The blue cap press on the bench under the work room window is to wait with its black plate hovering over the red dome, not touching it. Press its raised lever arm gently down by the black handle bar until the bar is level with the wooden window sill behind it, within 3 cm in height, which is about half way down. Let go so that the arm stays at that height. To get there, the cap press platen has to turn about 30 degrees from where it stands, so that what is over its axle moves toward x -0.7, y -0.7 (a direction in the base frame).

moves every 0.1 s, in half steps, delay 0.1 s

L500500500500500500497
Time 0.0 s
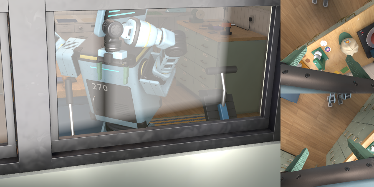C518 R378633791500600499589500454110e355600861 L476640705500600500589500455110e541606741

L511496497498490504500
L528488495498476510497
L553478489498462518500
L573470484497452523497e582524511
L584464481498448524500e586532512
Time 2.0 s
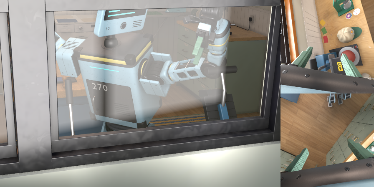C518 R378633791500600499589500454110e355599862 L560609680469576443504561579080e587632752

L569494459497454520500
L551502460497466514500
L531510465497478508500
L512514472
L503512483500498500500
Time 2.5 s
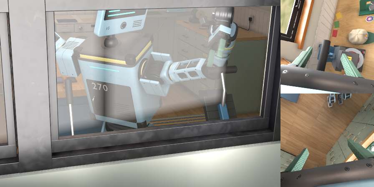C518 R378633791500600499589500454110e355600861 L573610670478571434475562575080e587634752

L500506494
hold
hold
L499502496500500500494
L493516484
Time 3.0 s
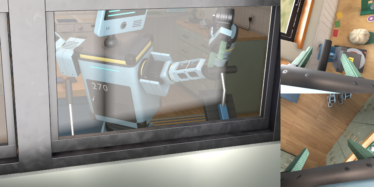C518 R378633791500600499589500454110e355599862 L573611669478571434475562575080e587634752

L491530473500500500480
L491534467
L490532469500502500483
L491526473
L492520480
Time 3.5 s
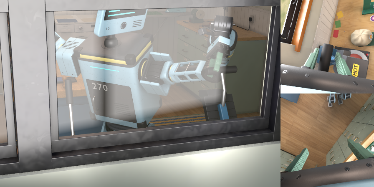C518 R378633791500600499589500454110e355600861 L570619661477572434475561575044e586637750

L496512490
hold
hold
L500498500499500499480
hold
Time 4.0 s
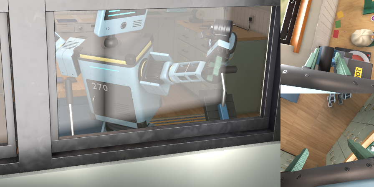C518 R378633791500600499589500454110e355599862 L570621660478571434476562575037e586637750

hold
hold
L499502501
L497506508499500501494
L494510520497500500500
L491518531493498498500
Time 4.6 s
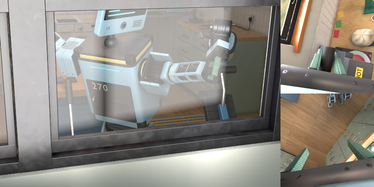C518 R378633791500600499589500454110e355600861 L569621661478570432476563574028e589639751

L488524539492498497500
L485532548492500497500
L484538551490500498500
L485542548490500498500
L486544546490500498500
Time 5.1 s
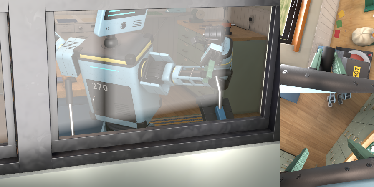C518 R378633791500600499589500454110e355600861 L565628672481564425479571567028e599651762

L486546543490500498500
L488548539490500498500
L491544534492498500500
L492538527494498500500
L495530518496500498500
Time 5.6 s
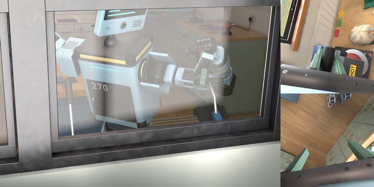C518 R378633791500600499589500454110e355600861 L562639683482556419481578559028e605661775

L495522513497500500500
hold
L500506500499500501500
hold
hold
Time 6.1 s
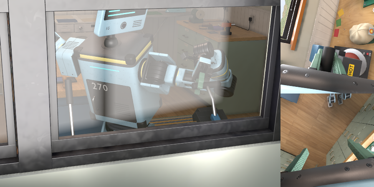C518 R378633791500600499589500454110e355599861 L561643686483555418482580557027e606663778

L501502499500500503528
hold
hold
hold
L500496503500500500525
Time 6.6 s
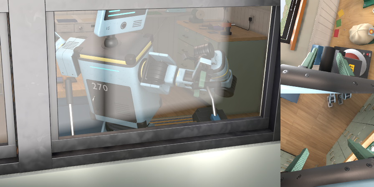C518 R378633791500600499589500454110e355600861 L561643686482555418481580557055e606663778

L502488517
L508478534
L511466550e500508503
L513456560e500506500
L513450560e499498493
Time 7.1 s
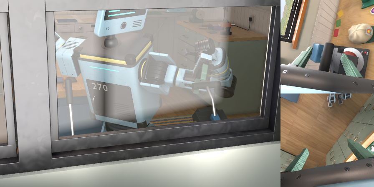C518 R378633791500600499589500454110e355600861 L563637694482555418481580557080e606664779

L511450555
L507460543
L508468529
L504484513e500488497
Le500494503
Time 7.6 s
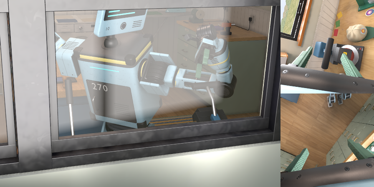C518 R378633791500600499589500454110e355599861 L566626706482555418481580557080e606662777

L500500500
L500502500
hold
hold
hold
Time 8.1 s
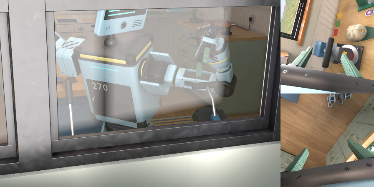C518 R378633791500600499589500454110e355599862 L566625706482555418481580557080e606662777

hold
hold
hold
hold
hold
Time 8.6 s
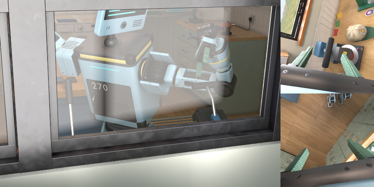C518 R378633791500600499589500454110e355599862 L566625706482555418481580557080e606662777

done
